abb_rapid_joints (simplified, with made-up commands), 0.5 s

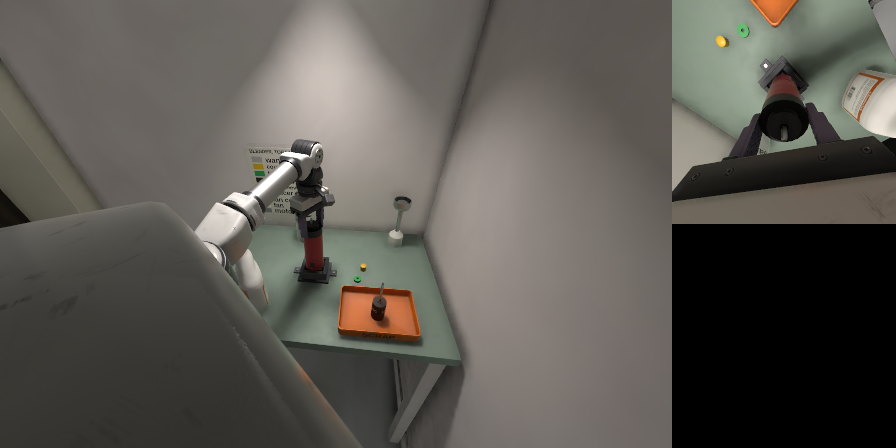R joints -96 102 82 74 80 101 101, 557 505 1082, -1 0 -100, -99 -15 1, 59. Torso joints 671. Base. Head 46 35. Camera 231 63 1480, 57 59 -57, 72 -69 0
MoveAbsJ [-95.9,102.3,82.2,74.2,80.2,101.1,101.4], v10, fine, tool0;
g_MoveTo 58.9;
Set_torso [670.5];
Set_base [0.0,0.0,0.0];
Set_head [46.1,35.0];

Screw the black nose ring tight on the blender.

MoveAbsJ [-95.6,100.6,80.2,74.5,82.5,102.7,160.0], v20, fine, tool0;
g_MoveTo 49.0;
